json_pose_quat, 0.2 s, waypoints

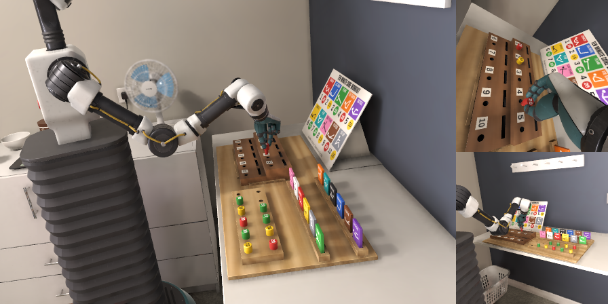R 604 -233 1020, 1 -2 -100, 70 71 -1, 14, tips 15 31 125, 24 60 125, 7 60 126, -10 41 57, -22 41 52. Base. Camera 122 -1472 1574, 24 89 -39, 94 -31 -12
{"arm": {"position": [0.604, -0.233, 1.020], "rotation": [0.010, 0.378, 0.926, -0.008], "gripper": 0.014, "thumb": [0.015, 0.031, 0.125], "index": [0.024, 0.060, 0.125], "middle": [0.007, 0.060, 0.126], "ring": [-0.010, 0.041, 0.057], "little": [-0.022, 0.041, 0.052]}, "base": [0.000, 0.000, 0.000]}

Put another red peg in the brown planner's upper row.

{"arm": {"position": [0.609, -0.223, 1.014], "rotation": [0.012, 0.378, 0.926, -0.008], "gripper": 0.000, "thumb": [0.016, 0.039, 0.123], "index": [0.023, 0.056, 0.124], "middle": [0.006, 0.055, 0.124], "little": [-0.022, 0.042, 0.051]}}
